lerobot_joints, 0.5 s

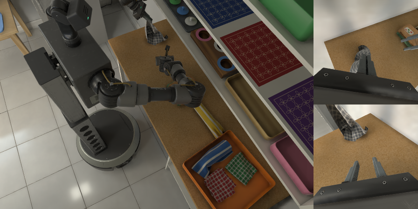R joints 77 32 -108 111 -18 -30 85, 539 -32 952, 45 61 -65, 84 -54 8, 40. L joints 82 54 -90 111 -40 -13 90, 595 215 1040, 49 -50 -71, -74 -67 -4, 2. Torso joints 814. Base. Camera -63 -752 2175, 27 35 -90, 82 -57 2
{"right_j1.pos": 77.2, "right_j2.pos": 31.9, "right_j3.pos": -107.7, "right_j4.pos": 111.3, "right_j5.pos": -17.7, "right_j6.pos": -30.4, "right_j7.pos": 85.0, "right_grip.pos": 36, "left_j1.pos": 81.7, "left_j2.pos": 53.7, "left_j3.pos": -89.7, "left_j4.pos": 110.7, "left_j5.pos": -40.5, "left_j6.pos": -12.7, "left_j7.pos": 89.6, "left_grip.pos": 2, "t1.pos": 813.8, "forward.pos": 0.0, "left.pos": 0.0, "turn_left.pos": 0.0}

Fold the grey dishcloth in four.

{"right_j1.pos": 76.6, "right_j2.pos": 39.0, "right_j3.pos": -108.8, "right_j4.pos": 116.1, "right_j5.pos": -12.3, "right_j6.pos": -23.8, "right_j7.pos": 76.0, "right_grip.pos": 36, "left_j1.pos": 91.9, "left_j2.pos": 51.0, "left_j3.pos": -90.7, "left_j4.pos": 118.8, "left_j5.pos": -52.5, "left_j6.pos": -8.5, "left_j7.pos": 98.5, "left_grip.pos": 5, "t1.pos": 813.0, "forward.pos": 0.0, "left.pos": 0.0, "turn_left.pos": 0.0}
